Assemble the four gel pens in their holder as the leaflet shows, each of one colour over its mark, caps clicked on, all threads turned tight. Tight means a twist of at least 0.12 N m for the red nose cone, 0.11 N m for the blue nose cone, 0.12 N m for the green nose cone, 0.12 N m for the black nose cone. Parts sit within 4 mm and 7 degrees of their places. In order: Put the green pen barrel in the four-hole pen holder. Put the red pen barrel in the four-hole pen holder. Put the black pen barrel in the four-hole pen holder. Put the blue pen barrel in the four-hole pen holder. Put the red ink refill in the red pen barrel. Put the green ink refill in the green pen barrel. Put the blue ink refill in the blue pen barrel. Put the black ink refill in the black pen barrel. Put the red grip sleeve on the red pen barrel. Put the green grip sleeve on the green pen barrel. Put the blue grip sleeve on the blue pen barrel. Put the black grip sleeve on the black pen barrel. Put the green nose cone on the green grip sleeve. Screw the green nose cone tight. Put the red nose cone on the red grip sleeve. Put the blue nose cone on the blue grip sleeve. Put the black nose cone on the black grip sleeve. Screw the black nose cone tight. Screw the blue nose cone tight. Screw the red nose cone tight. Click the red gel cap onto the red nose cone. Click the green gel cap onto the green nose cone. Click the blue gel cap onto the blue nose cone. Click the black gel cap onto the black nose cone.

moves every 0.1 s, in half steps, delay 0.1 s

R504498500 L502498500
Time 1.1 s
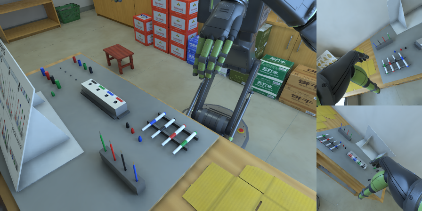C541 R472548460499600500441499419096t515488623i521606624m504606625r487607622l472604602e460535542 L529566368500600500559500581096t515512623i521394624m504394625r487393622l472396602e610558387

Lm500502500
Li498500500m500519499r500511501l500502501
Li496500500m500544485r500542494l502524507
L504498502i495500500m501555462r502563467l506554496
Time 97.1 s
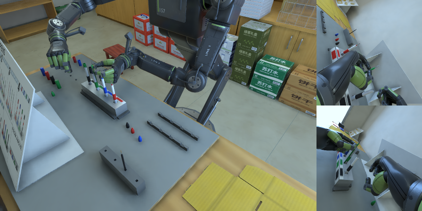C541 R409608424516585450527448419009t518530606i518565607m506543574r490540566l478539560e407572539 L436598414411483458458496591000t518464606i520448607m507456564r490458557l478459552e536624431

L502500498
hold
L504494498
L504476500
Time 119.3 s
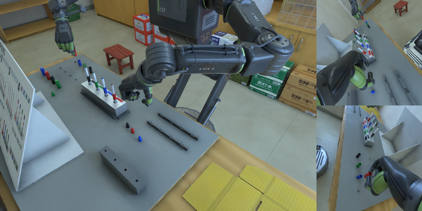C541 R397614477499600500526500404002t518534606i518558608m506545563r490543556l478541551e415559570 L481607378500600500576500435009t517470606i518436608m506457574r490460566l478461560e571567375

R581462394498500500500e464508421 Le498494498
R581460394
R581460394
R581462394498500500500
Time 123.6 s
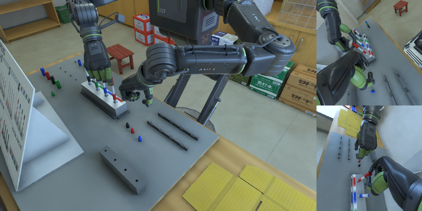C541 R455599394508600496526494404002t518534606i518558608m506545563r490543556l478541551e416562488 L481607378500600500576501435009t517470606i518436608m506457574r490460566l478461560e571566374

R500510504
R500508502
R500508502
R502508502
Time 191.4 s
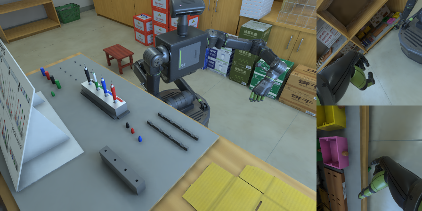C541 R441824464491528404453583529071t515488623i515605624m506543574r490540565l479539559e484724527 L636701485500600500580501560009t517470606i518436608m506457574r490460566l478461560e659660572

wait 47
R500500498
R498500494
R495500492
R493500489498500500500
R495502490498498502500
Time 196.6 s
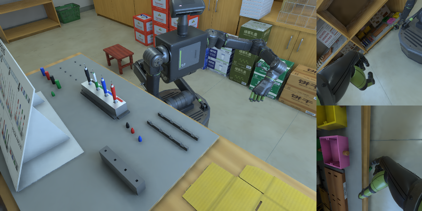C541 R440824463491527404452583528071t515488623i515605624m506543574r490540565l479539559e483724526 L636701485500600500580501560009t518470606i518436608m506457574r490460566l478461560e659660572

R495502492
R495500492
R495500490498500500500
R497500490
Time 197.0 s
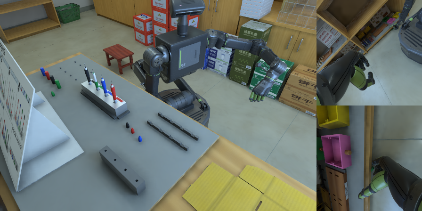C541 R439824461492526404452583527071t515488623i515605624m506543574r490540565l479539559e481724523 L636701485500600500580501560009t518470606i518436608m506457574r490460566l478461560e659660572

R500500500500500500500
hold
hold
hold
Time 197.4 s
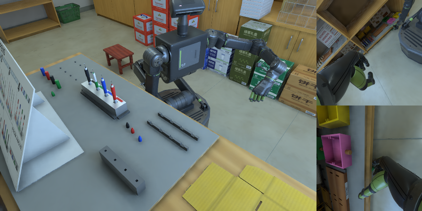C541 R439824460492526404452583527071t515488623i516604624m506543574r490540565l479539559e481724521 L636701485500600500580501560009t517470606i518436608m506457574r490460566l478461560e659660572

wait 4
Ri499501499
Ri499500500
Ri499498501
Ri499496502
Ri500498500
Ri500501500
R502498498i501504499
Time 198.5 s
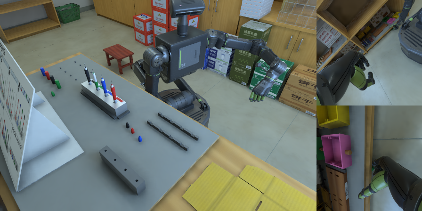C541 R439824460492526404452583527069t515488623i515601625m506543574r490540565l479539559e481724522 L636701485500600500580501560009t518470606i518436608m506457574r490460566l478461560e659660572

R502496496500498500500i500504499
R500496494
R500498494500498500500
R505498492500496500500
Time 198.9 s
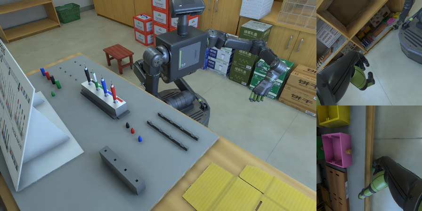C541 R439824460492526404451583526071t515488623i515605624m506543574r490540565l479539559e481724522 L636701485500600500580501560009t517470606i518436608m506457574r490460566l478461560e659660572

R507500492500494500500
R506500494500494500500
R506498494500494500500
R508498495500494500500
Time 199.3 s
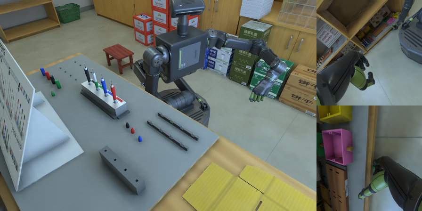C541 R440824458496526404450583525071t515488623i515606624m506543574r490540565l479539559e480724522 L636701485500600500580501560009t517470606i518436608m506457574r490460566l478461560e659660572

R508500495500494500500
R506500494500494500500
R506500494500494500500
hold
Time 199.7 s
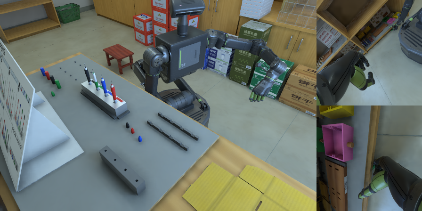C541 R442824457499526403450583523071t515488623i515606624m506543574r490540565l479539559e480724522 L636701485500600500580501560009t517470606i518436608m506457574r490460566l478461560e659660572

hold
hold
hold
hold
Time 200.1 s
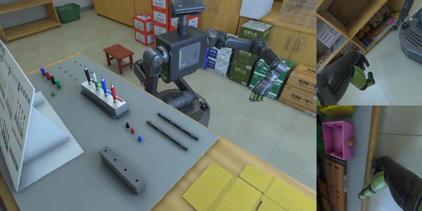C541 R443824457502526403449583522071t515488623i515606624m506543574r490540565l479539559e480724522 L636701485500600500580501560009t517470606i518436608m506457574r490460566l478461560e659660572

hold
hold
hold
hold
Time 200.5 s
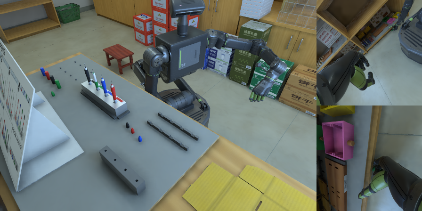C541 R443824457501526403449583522071t515488623i515606624m506543574r490540565l479539559e480724522 L636701485500600500580501560009t517470606i518436608m506457574r490460566l478461560e659660572

R502498498500498500500
R506498496500496500500
R508500497500494500500
R510500497500492500500e488498505
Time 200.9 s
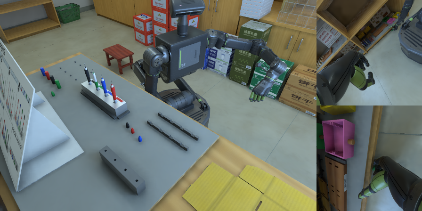C541 R444824456503526403449583521071t515488623i515606624m506543574r490540565l479539559e479724522 L636701485500600500580501560009t517470606i518436608m506457574r490460566l478461560e659660572

R508498497500492500500e485498507
R510498499502492500500
R510498501500492500500
R512500505500492500500
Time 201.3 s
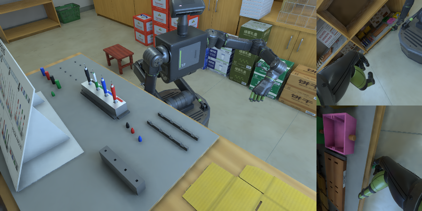C541 R446823456509526404447583518071t515488623i515606624m506543574r490540565l479539559e477724523 L636701485500600500580501560009t517470606i518436608m506457574r490460566l478461560e659660572

R510500503500492500500
R510500503502494498500
R510500503502494498500
R510500505500492500500
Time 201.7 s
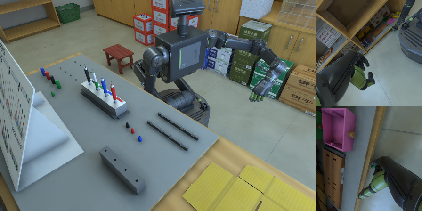C541 R448823457514527405447583516071t515488623i515606624m506543574r490540565l479539559e477724525 L636701485500600500580501560009t517470606i518436608m506457574r490460566l478461560e659660572

R510498505500492500500
R510498505500492500500e487498509
R512500503500492500500e487498507
R508500503500494500500e490498505
